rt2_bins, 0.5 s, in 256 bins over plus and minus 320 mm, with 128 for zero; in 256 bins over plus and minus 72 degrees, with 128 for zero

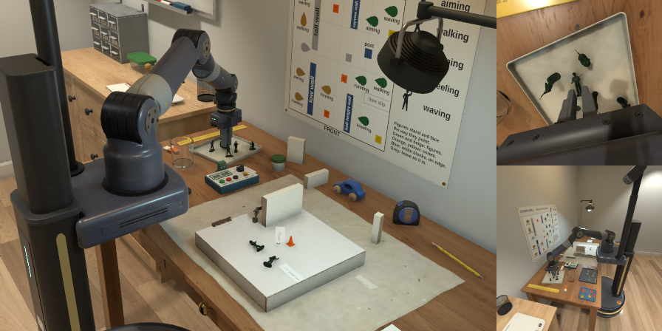R 585 352 36, 0 -1 -100, 99 11 0, 12. Base. Camera -451 -1126 861, 54 71 -45, 80 -60 2

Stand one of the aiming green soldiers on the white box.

0 128 128 128 128 128 128 191 128 128 128
